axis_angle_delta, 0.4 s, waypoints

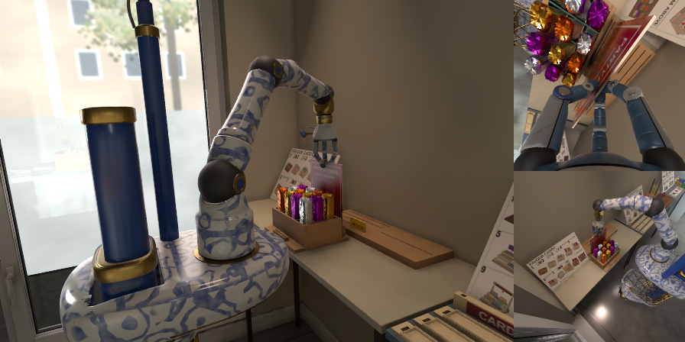R 529 258 261, 2 -1 -100, 100 0 2, 0, tips 0 -9 147, 6 4 146, -5 4 146. Base. Camera -127 -691 449, 37 91 -18, 92 -38 -5

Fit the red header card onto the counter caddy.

position: 0.0 0.1 -0.7; rotation: -0.19 0.97 0.17 0.1; gripper: 0.6; thumb: 0.0 1.5 -0.9; index: -1.6 -1.0 -1.2; middle: 1.7 -1.1 -1.3
base: 0.0 0.0 0.0
